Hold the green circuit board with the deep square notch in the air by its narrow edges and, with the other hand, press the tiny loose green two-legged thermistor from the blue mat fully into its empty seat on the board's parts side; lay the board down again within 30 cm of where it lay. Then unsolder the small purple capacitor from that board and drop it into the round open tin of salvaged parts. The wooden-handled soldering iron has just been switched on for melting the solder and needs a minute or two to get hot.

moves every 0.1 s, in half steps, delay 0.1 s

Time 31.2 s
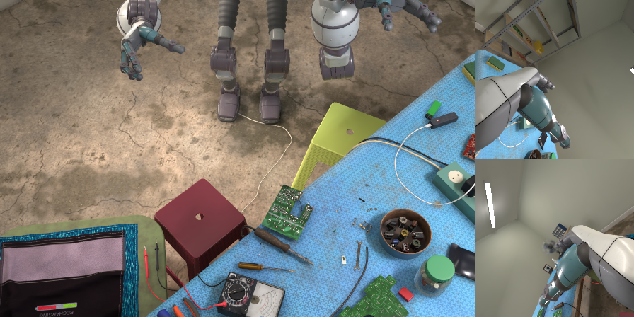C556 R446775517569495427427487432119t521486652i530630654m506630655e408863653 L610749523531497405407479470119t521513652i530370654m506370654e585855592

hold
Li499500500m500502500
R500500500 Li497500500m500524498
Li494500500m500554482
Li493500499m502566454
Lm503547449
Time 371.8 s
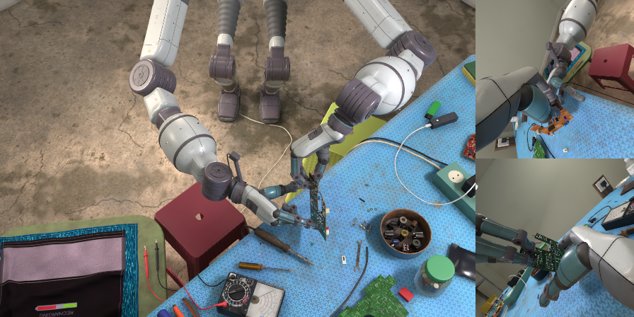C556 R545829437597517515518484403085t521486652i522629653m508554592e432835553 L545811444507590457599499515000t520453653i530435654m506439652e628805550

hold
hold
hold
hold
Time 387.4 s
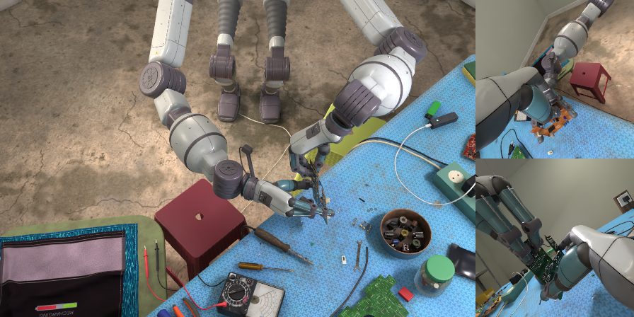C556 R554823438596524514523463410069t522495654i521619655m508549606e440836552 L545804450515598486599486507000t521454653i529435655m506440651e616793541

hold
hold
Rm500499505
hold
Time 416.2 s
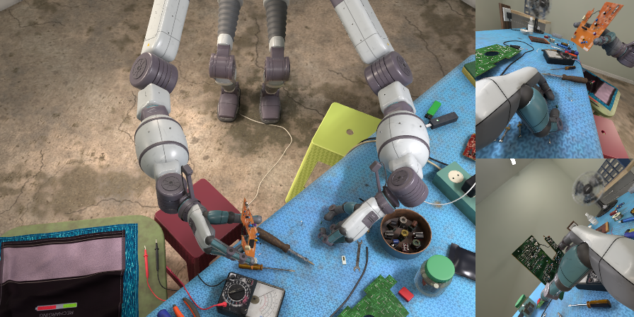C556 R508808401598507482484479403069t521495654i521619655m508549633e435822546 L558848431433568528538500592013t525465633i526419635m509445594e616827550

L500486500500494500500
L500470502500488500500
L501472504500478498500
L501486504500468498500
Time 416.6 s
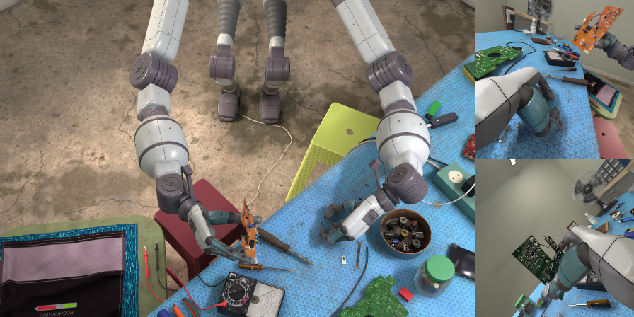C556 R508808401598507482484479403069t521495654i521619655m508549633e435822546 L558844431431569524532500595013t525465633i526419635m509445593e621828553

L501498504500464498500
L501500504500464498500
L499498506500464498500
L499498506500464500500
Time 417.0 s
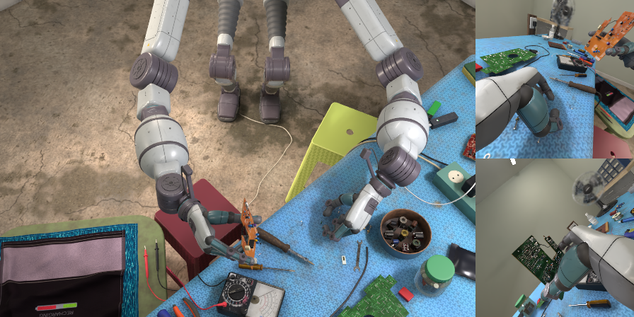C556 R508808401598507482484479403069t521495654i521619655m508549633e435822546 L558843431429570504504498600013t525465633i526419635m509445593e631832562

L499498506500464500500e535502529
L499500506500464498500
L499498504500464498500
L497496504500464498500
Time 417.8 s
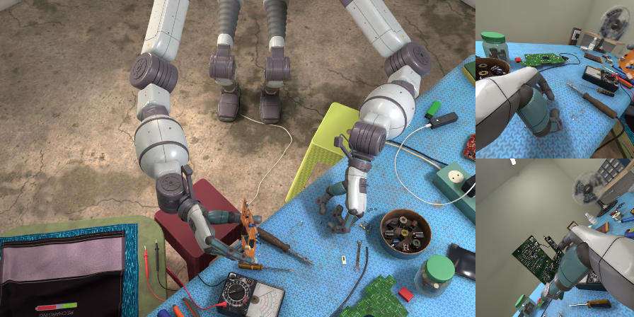C556 R508808401598507482484479403069t521495654i521619655m508549633e435822546 L558842432436571470456499590013t525465633i526419635m509445593e636836569

L490498510501464496500
L490500512501464496500e475516490
L490500512500462498500e470514486
L490500510500464498500
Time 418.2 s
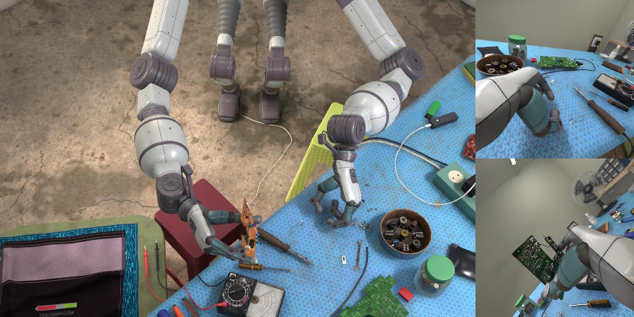C556 R508808401598507482484479403069t521495654i521619655m508549633e435822546 L556842434449572453431499573013t525465633i526419635m509445593e631840567

L490504508503466496500
L493510507503468496500
L493512505500474498500
L495512503502482498500
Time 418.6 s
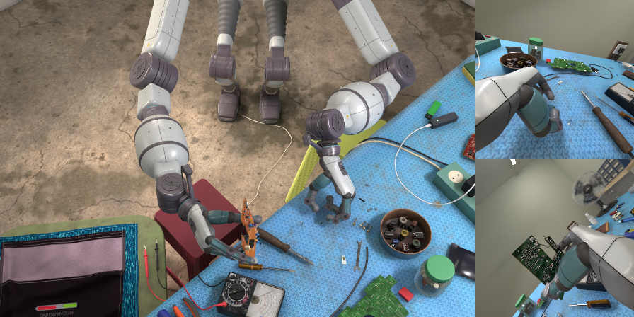C556 R508808401598507482484479403069t521495654i521619655m508549633e435822546 L555843435461572443417500556013t525465633i526419635m509445593e623844565

L498508502502490498500
L498502500
hold
hold
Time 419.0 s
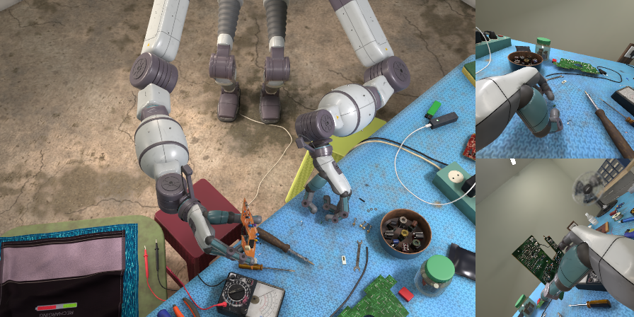C556 R508808401598507482484479403069t521495654i521619655m508549633e435822547 L555844435464573442415500552013t525465633i526419635m509445593e621844564

hold
L500504498500488500500
L501506496500478500500t500497499i500502499m500500498e472502485
L497508495500476500500t500499500i500501500m500501500
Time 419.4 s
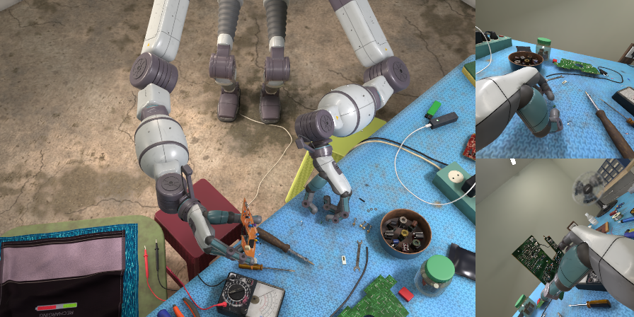C556 R508808401598507482484479403069t521495654i521619655m508549633e435822546 L555845435469573439411500545012t525464633i526419635m509445592e618845562

R500500500 L499506496500478500500t500498499i500502499m500500498
L499508496500480498500t500498499i500502499m500500496
L499506496500484498500t500501501i500500501m500500501
L498504498500490498500
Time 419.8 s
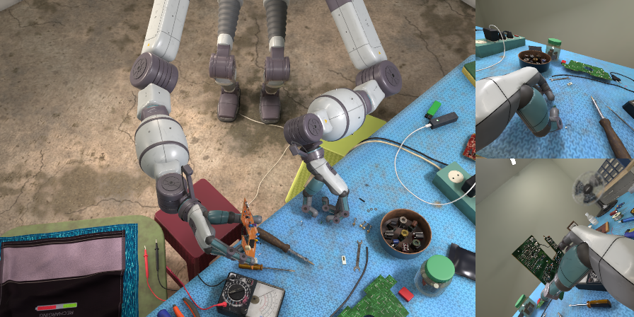C556 R508808401598507482484479403069t521495654i521619655m508549633e435822547 L556846434477573436406500533009t525462632i526421634m509445589e612846559

hold
L500500502t500501500
hold
L500500500
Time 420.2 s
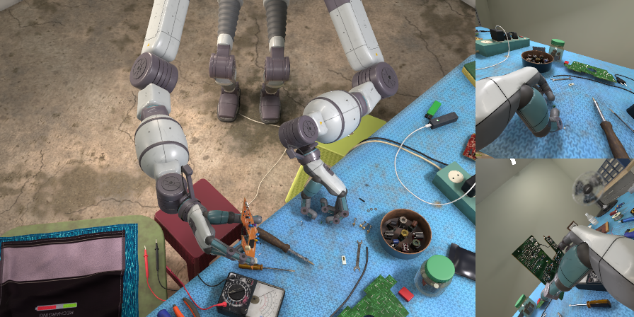C556 R508808401598507482484479403069t521495654i521619655m508549633e435822547 L556846433479573435405500530011t525464634i526420635m509446593e611846559

hold
R500500500
hold
L502500500t500499500i500501500
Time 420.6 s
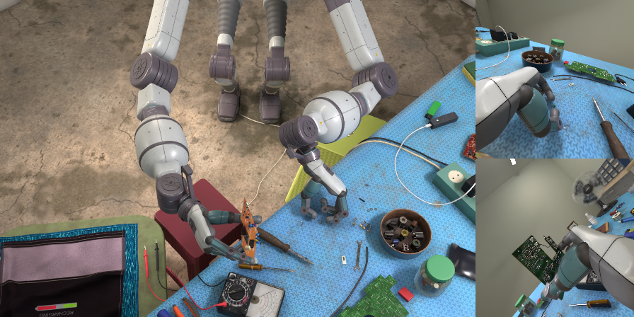C556 R508808401598507482484479403069t521495654i521619655m508549633e435822547 L556846433479573435405500530011t525464633i526420635m509446593e611846559

L503504496t500497499i500503499m500500499
L505506495t500499500i500502500m500499500
L505506497t500499500i500501500m500499500
L505504497t500498499i501502499m500500498
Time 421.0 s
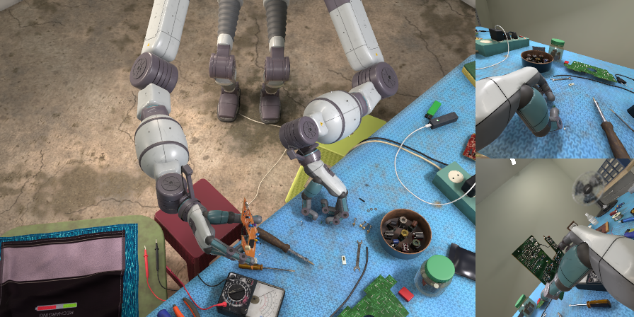C556 R508808401598507482484479403069t521495654i521619655m508549633e435822547 L556847433479573435405500530009t525463633i526422635m509445593e611846559

L503506496t500499500i500501500m500500501
L502506498t500499500i500502500m500501500
L502506498i499499501m500500501
L503506496i500499500
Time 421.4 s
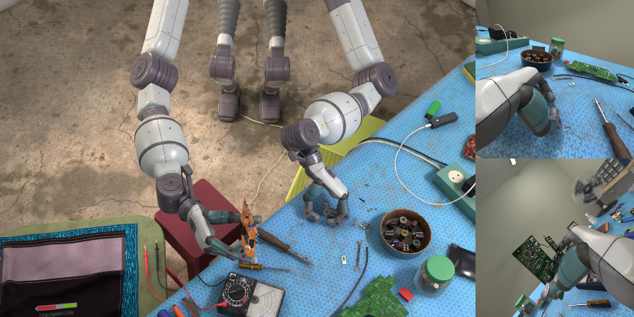C556 R508808401598507482484479403069t521495654i521619655m508549633e435822547 L557848432479573435405500530007t525462633i526423635m509446592e611846559

L503506496
L500500500
Lt499500500
hold
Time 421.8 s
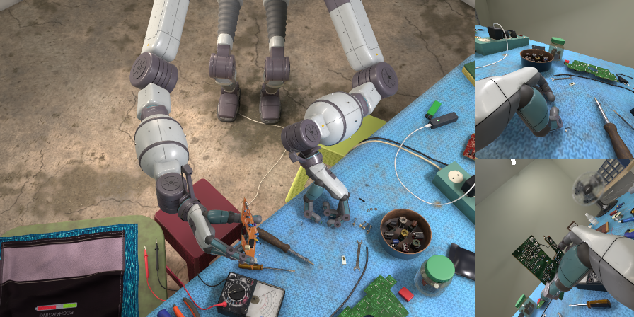C556 R508808401598507482484479403069t521495654i521619655m508549633e435822547 L557848432479573435405500530007t525461633i526422635m509446593e611847559

hold
Lt499501501
hold
Lt499500501
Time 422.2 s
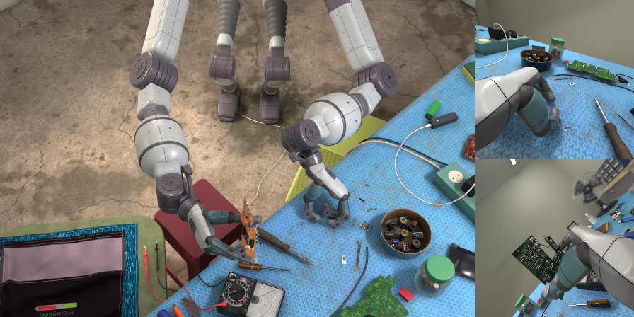C556 R508808401598507482484479403069t521495654i521619655m508549633e435822547 L557848432479573435405500530007t525461633i526422635m509446593e611846559

Lt499496500i500504500
L498502502t499495500i500505500
L498502502t500496500
Lt500497500i501505500
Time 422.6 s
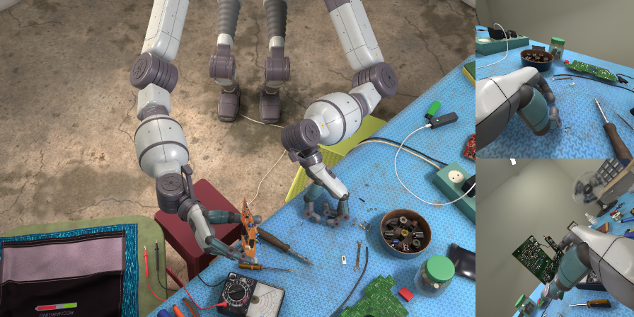C556 R508808401598507482484479403069t521495654i521619655m508549633e435822547 L557848432479573435405500530002t524458633i527426635m509446593e611847559

Lt500497500i501505500
Li500505500
Lt499496500i500505500
Lt499496500
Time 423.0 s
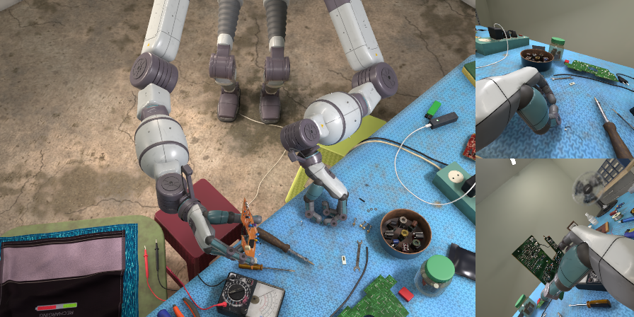C556 R508808401598507482484479403069t521495654i521619655m508549633e435822547 L557848432479573435405500530000t525455633i527432635m509446593e611847559

Lt499500500i500501500
Lt500499499i501502499m500500499
Lt500498498i501503498m500501496
hold
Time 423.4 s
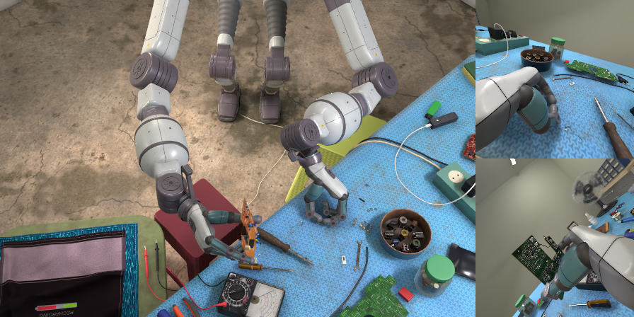C556 R508808401598507482484479403069t521495654i521619655m508549633e435822547 L557848432479573435405500530000t525454633i528433636m509446592e611847559

Lt500497499m500500496
L500498500t500498499m500500496
L500492500
L503486496509506497500m500499497
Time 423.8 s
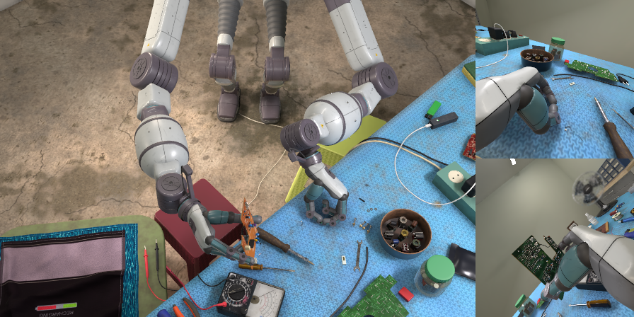C556 R508808401598507482484479403069t521495654i521619655m508549633e435822547 L557848432480573435405500530000t525454633i528434635m509446586e611846559

L505484495519514493500m500499499
L507484493526518488500
L506488491527520487500
L504492489527522485500
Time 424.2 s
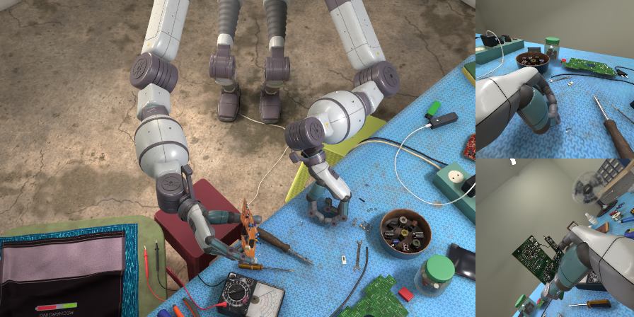C556 R508808401598507482484479403069t521495654i521619655m508549633e435822547 L558845432479583448408501540000t525454633i528434635m509445585e611840555

L506494491528522483500e501454474
L506492491526520482500
L506492491526520482500
L504494491528520483500t500498500
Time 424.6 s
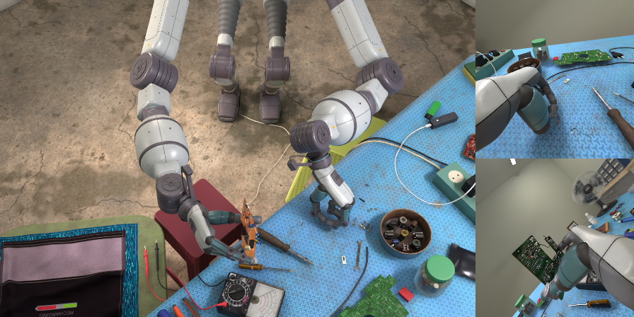C556 R508808401598507482484479403069t521495654i521619655m508549633e435822547 L559845430484594471417503556000t525454633i528434635m509445585e610831550

L506494491528520483500
L504496491526520482500
L504494491524520482500
L502496490524520482500
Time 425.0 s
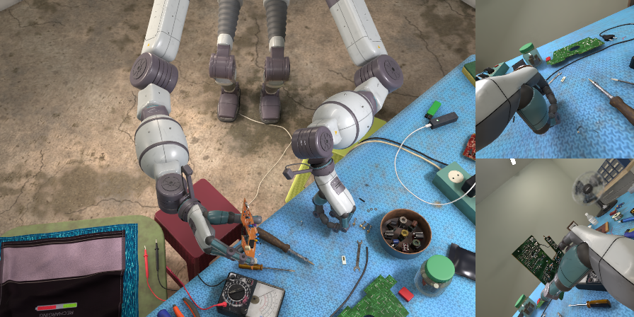C556 R508808401598507482484479403069t521495654i521619655m508549633e435822547 L560844429493599489425502567000t524454633i528434635m509445585e606823544

L504496489522520480500
L504496491520520477500
L504496491519520475500
L502498490517520475500e478466484
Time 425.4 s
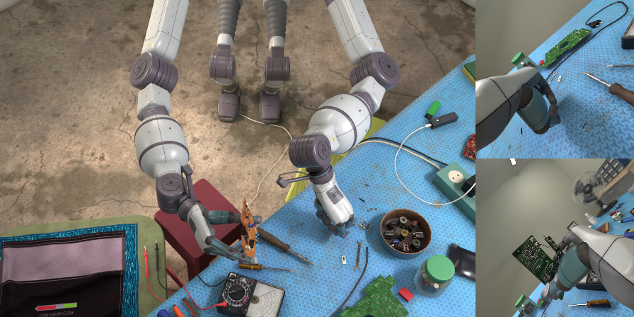C556 R508808401598507482484479403069t521495654i521619655m508549633e435822547 L562844428509599506437501577000t524454633i528434635m509445585e600815540

L502498490515520472500e480468486
L501498492515520472500e478472486
L501500492515520474500
L502498490515520474500
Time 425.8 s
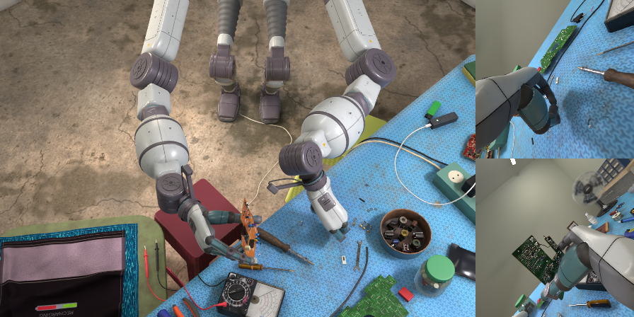C556 R508808401598507482484479403069t521495654i521619655m508549633e435822547 L563843426530594514450503586000t524454633i528434635m509445585e596809536

L501500492517520475500
L499500494517522473500
L501504492515522472500
L501506492511520472500
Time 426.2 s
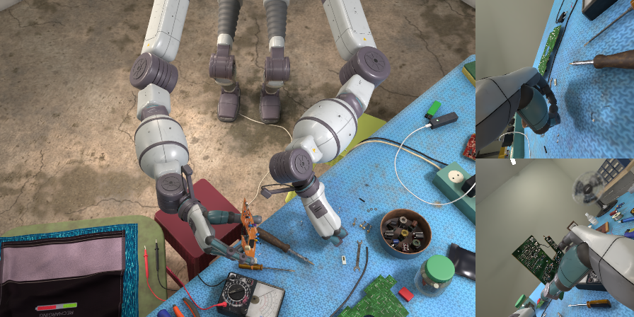C556 R508808401598507482484479403069t521495654i521619655m508549633e435822547 L565843424553582519466500594000t524454633i528434635m509445585e590806534

L501510492509520473500
L501510496505514481500
L502504498504506491500
L500500500500502498500
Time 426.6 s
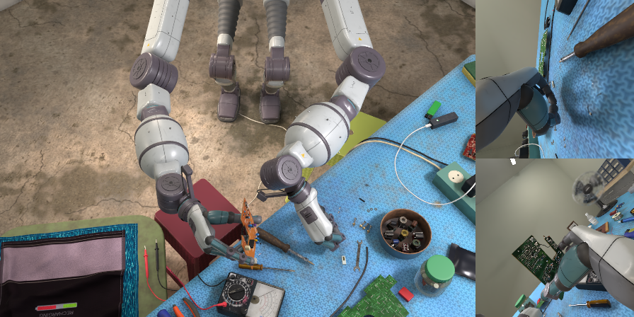C556 R508808401598507482484479403069t521495654i521619655m508549633e435822547 L565844423566573517475500597000t524454633i528434635m509445585e588805534

hold
hold
hold
hold
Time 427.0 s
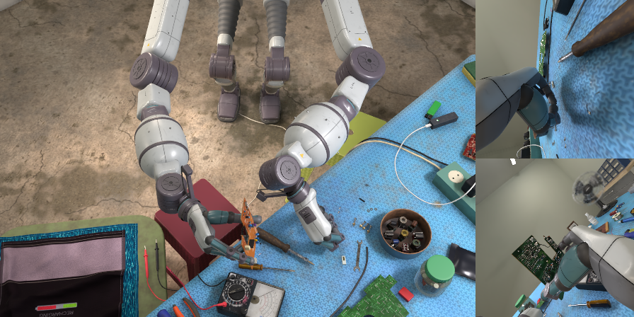C556 R508808401598507482484479403069t521495654i521619655m508549633e435822547 L565844423566573516476500597000t524454633i528434635m509445585e588805534

L500504500
L500508500
L500510500
L500508500
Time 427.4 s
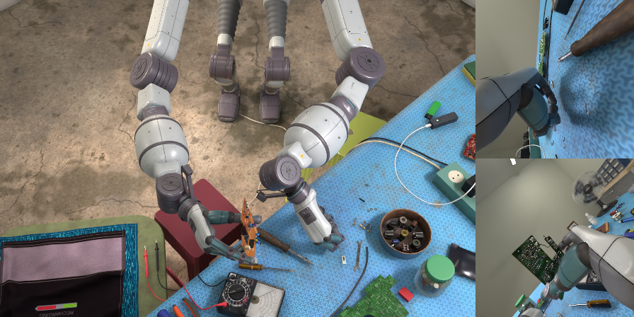C556 R508808401598507482484479403069t521495654i521619655m508549633e435822547 L565846423566573516476500597000t524454633i528434635m509445585e588806534

L500508500
L500508500
L500508500
L500508500
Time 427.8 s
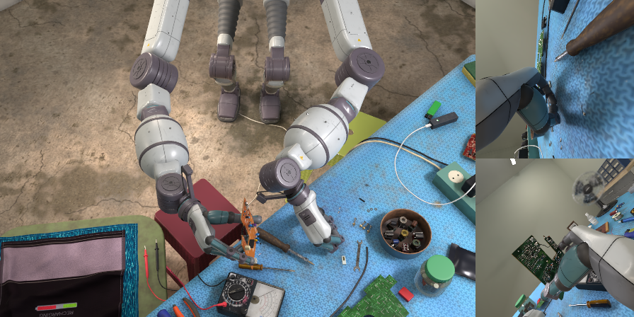C556 R508808401598507482484479403069t521495654i521619655m508549633e435822547 L565847423566573516476500597000t524454633i528434635m509445585e588807534

L500500500
Lt501498499i500501500
hold
hold
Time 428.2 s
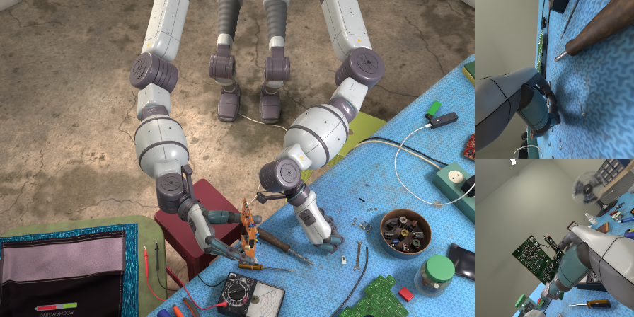C556 R508808401598507482484479403069t521495654i521619655m508549633e435822547 L565847423566573516476500597000t525454633i528434635m509445585e588807534

hold
hold
hold
L500502500
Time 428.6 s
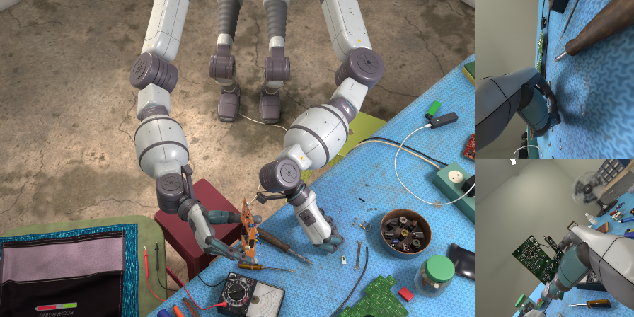C556 R508808401598507482484479403069t521495654i521619655m508549633e435822547 L565847423566573516476500597000t525453633i528434635m509445585e588807534

hold
hold
Lt500499500i500501500
Lt500501500i500501500
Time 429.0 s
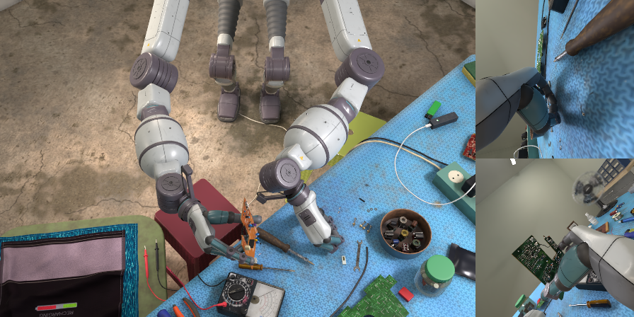C556 R508808401598507482484479403069t521495654i521619655m508549633e435822547 L565847423566573516476500597000t525453633i528434635m509445585e588807534

Li500499500
hold
Lt500501500i500498500
Li500498500
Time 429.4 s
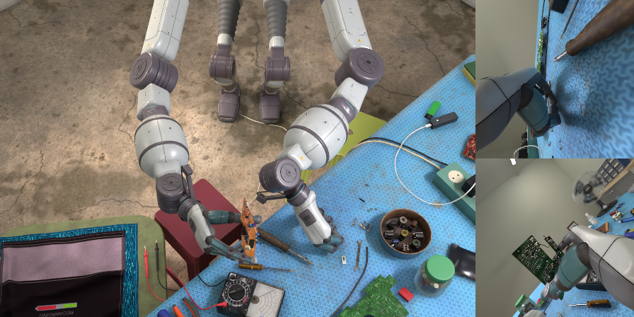C556 R508808401598507482484479403069t521495654i521619655m508549633e435822547 L565847423566573516476500597000t525455633i528433635m509445585e588807534

Lt500506500i499493500
Lt500507499i498488500m500500504
Lt500505500i498488501m500501506
Lt500501500i499491500m500500506
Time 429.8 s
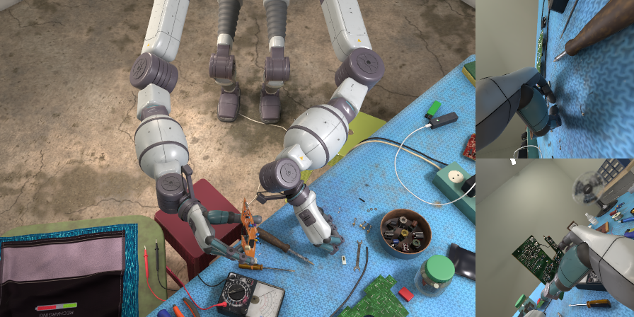C556 R508808401598507482484479403069t521495654i521619655m508549633e435822547 L565847423566573516476500597006t525461633i527424635m509445587e588807534

Li499496500m500500504
Li499500500
Li500504500
Li501505500
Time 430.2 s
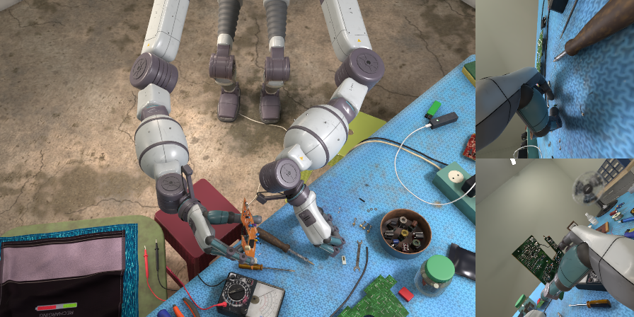C556 R508808401598507482484479403069t521495654i521619655m508549633e435822547 L565848423566573516476500597008t524461633i526419635m509446592e588807534

hold
hold
hold
L500492502500502514500t500503500i499497500
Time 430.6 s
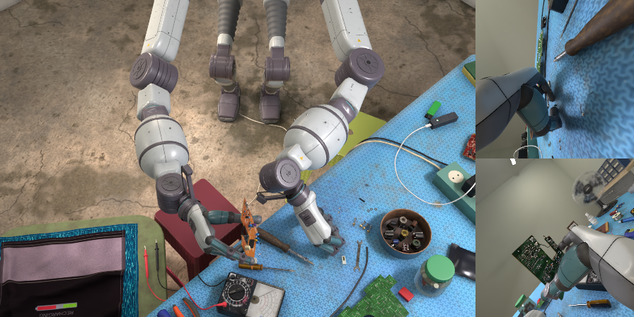C556 R508808401598507482484479403069t521495654i521619655m508549633e435822547 L565847423566573516476500597006t524461633i527423635m509446592e588807534

L502482502497504530500t500504500i499495500
L508480501495504538500
R502498500 L506488503495502538500i500498500
L506496503495502538500
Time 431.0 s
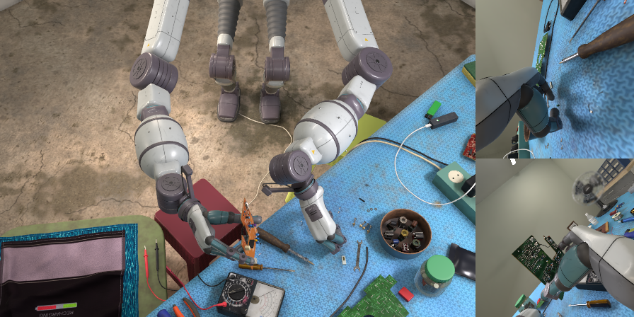C556 R508808401598507482484479403069t521495654i521619655m508549633e435822547 L565845424547587513479498598012t524464633i526418635m509446592e598809537

R500502500 L506498503493504537500
L507500505493504537500e553518522
L505498505495504538500
L506500503495504538500
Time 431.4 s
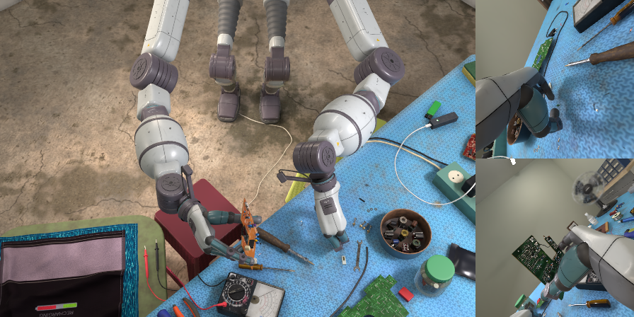C556 R508808401598507482484479403069t521495654i521619655m508549633e435822547 L565844424522597507482497598012t524464633i526418635m509446592e608813542

L508502503495502538500
L507502505496502536500
L508502503496504536500
R500498500 L503502505495504538500
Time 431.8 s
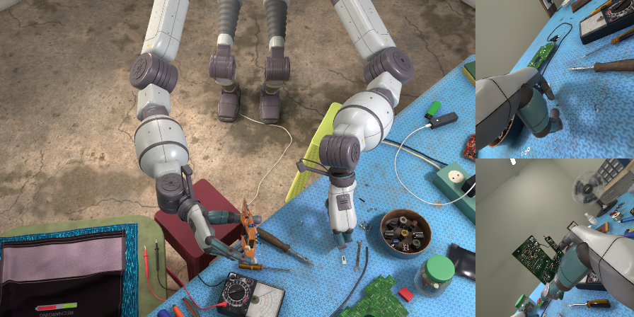C556 R508808401598507482484479403069t521495654i521619655m508549633e435822547 L565844425500600504485496599012t524464633i526418635m509446592e616819547

L506502503495504538500
L506504503493504537500
L506504503493504537500e529530530
L505504505495504538500
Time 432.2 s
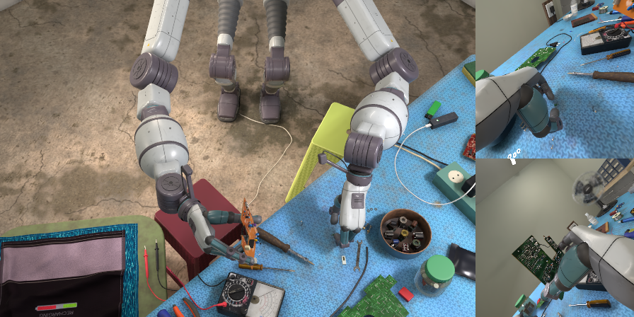C556 R508808401598507482484479403069t521495654i521619655m508549633e435822547 L565845425473596500489497599012t524464633i526418635m509446592e622826553

L503504505495504538500
L503506505495502538500
L506506503495502538500
L504506503495504538500
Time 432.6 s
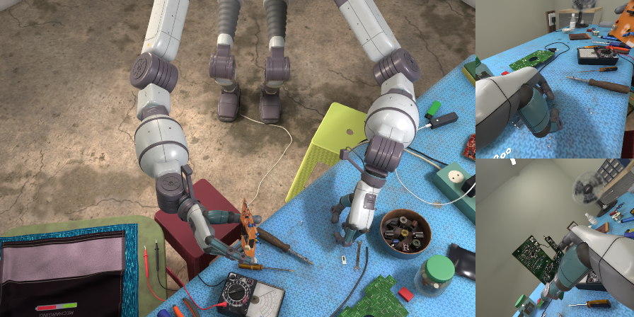C556 R508808401598507482484479403069t521495654i521619655m508549633e435822547 L565845426448585498492498600012t524464633i526418635m509446592e625833559

L502506502496504534500
L502504502496502522500
hold
L500500500500500502500
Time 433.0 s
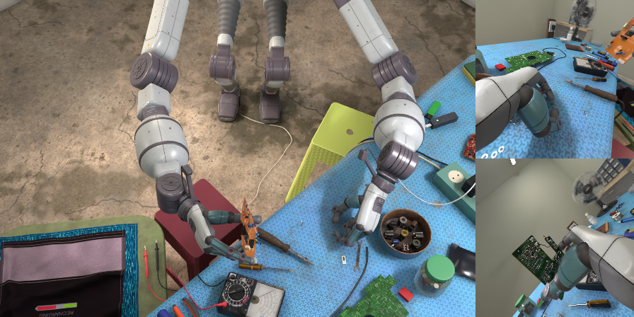C556 R508808401598507482484479403069t521495654i521619655m508549633e435822547 L565845426432573497495500600012t524464633i526418635m509446592e625838562

hold
hold
Le506494499
R500500500 Le520480502
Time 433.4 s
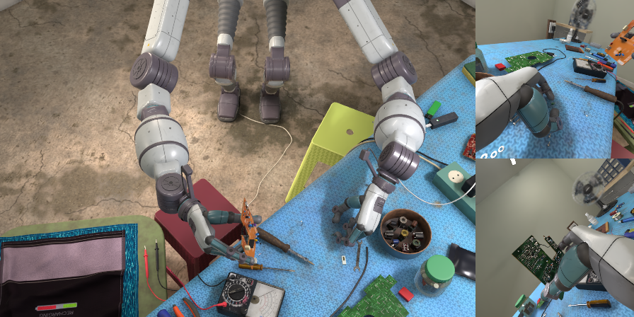C556 R508808401598507482484479403069t521495654i521619655m508549633e435822547 L565845426432573497495500600012t524464633i526418635m509446592e626838562

Le530468501
Le534462502
Le532460502
Le530460501
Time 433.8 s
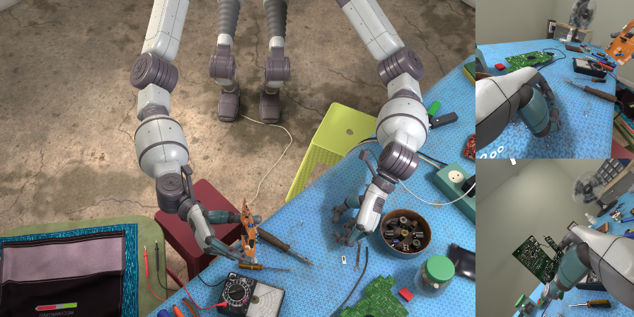C556 R508808401598507482484479403069t521495654i521619655m508549633e435822547 L565845426432573497495500600012t524464633i526418635m509446592e632830562

Le528460501
L502502502
hold
hold
